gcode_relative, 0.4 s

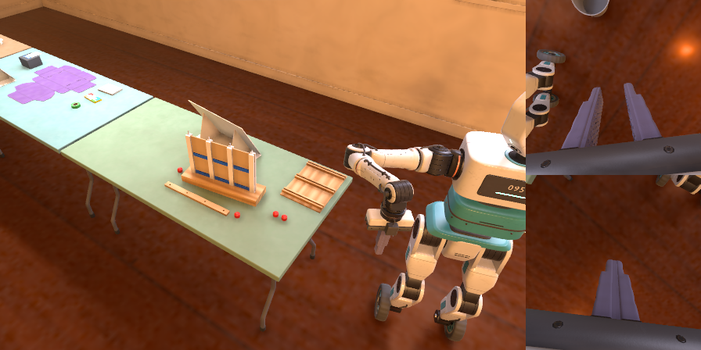R 429 -400 364, 1 0 -100, -26 97 0, 0. L 431 398 362, 0 0 -100, 92 40 0, 32. Base. Camera 1238 -552 1334, -72 -21 -66, -29 96 1

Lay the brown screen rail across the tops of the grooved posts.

M100 (base) 96.9 -7.5 -9.1
